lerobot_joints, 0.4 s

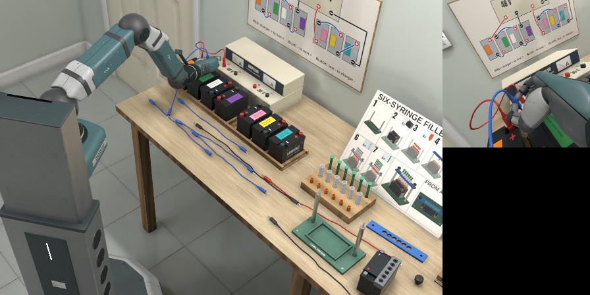R joints 24 66 86 -49 73, 768 -273 910, 91 23 -36, 27 -96 8, 1, tips 17 34 107, 19 56 107, 7 45 62. Torso joints 677. Base. Camera -1095 -720 2226, 71 15 -68, 22 -98 2
{"j1.pos": 24.1, "j2.pos": 66.3, "j3.pos": 86.1, "j4.pos": -49.2, "j5.pos": 73.2, "grip.pos": 1, "thumb_x.pos": 17.4, "thumb_y.pos": 34.4, "thumb_z.pos": 106.5, "index_x.pos": 19.2, "index_y.pos": 56.2, "index_z.pos": 107.1, "middle_x.pos": 6.7, "middle_y.pos": 45.4, "middle_z.pos": 61.8, "t1.pos": 676.7, "forward.pos": 0.0, "left.pos": 0.0, "turn_left.pos": 0.0}

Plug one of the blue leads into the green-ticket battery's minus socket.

{"j1.pos": 24.3, "j2.pos": 66.4, "j3.pos": 86.2, "j4.pos": -48.8, "j5.pos": 75.7, "grip.pos": 0, "thumb_x.pos": 18.6, "thumb_y.pos": 40.4, "thumb_z.pos": 104.2, "index_x.pos": 20.5, "index_y.pos": 48.5, "index_z.pos": 101.7, "middle_x.pos": 6.7, "middle_y.pos": 45.4, "middle_z.pos": 62.4, "t1.pos": 676.7, "forward.pos": 0.0, "left.pos": 0.0, "turn_left.pos": 0.0}
